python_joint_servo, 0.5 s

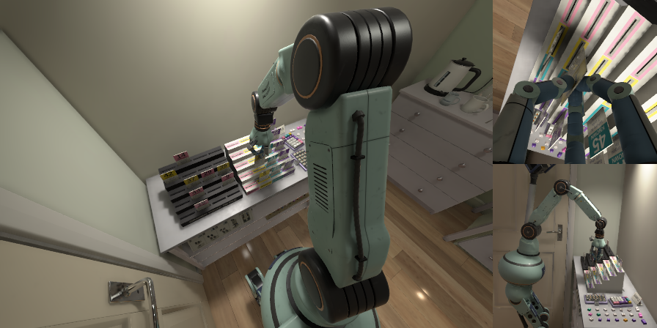R joints 15 21 106 2 48 -16, 437 -116 972, -4 1 -100, 100 0 -4, 0, tips 0 -9 146, 6 4 145, -6 4 145. Torso joints 281. Base. Head -29 52. Camera 38 174 1525, 54 -30 -79, -48 -88 0
arm.servo_j([0.254, 0.369, 1.849, 0.042, 0.837, -0.280])
arm.gripper.move(0.000)
arm.move_thumb(0.000, -0.009, 0.146)
arm.move_index(0.006, 0.004, 0.145)
arm.move_middle(-0.006, 0.004, 0.145)
torso.move(0.281)
base.move(0.000, 0.000, 0.000)
head.move(-0.503, 0.904)

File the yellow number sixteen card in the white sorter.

arm.servo_j([0.254, 0.412, 1.870, 0.044, 0.773, -0.292])
arm.move_thumb(0.000, -0.003, 0.142)
arm.move_index(0.000, 0.000, 0.140)
arm.move_middle(0.001, -0.001, 0.140)
head.move(-0.502, 0.904)
